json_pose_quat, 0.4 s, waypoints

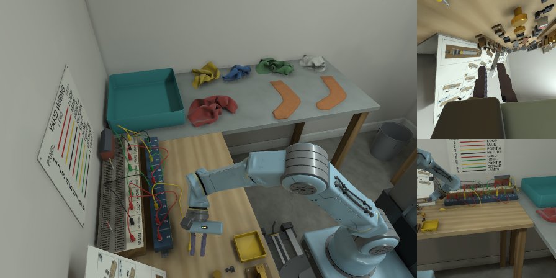R 597 -49 97, 23 79 -57, -96 28 0, 17. Base. Camera 626 282 865, -15 -71 -69, -98 20 0
{"arm": {"position": [0.597, -0.049, 0.097], "rotation": [0.369, -0.530, 0.711, 0.278], "gripper": 0.017}, "base": [0.000, 0.000, 0.000]}

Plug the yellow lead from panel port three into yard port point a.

{"arm": {"position": [0.598, -0.049, 0.097]}, "base": [0.003, -0.096, 0.000]}
